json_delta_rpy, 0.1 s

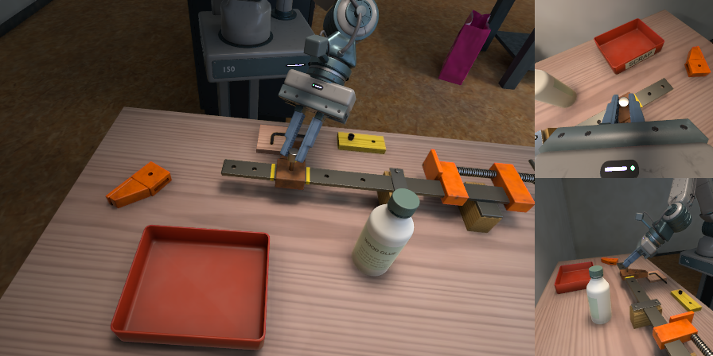R 659 -18 106, 53 -47 -71, -66 -75 0, 17. Camera 1030 -160 475, -65 18 -74, 20 98 5

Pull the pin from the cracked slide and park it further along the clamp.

{"arm": {"position": {"x": 2.2, "y": 6.2, "z": 8.6}, "rotation": {"roll": 0.3, "pitch": 0.5, "yaw": 2.9}, "grip": 0.12}}
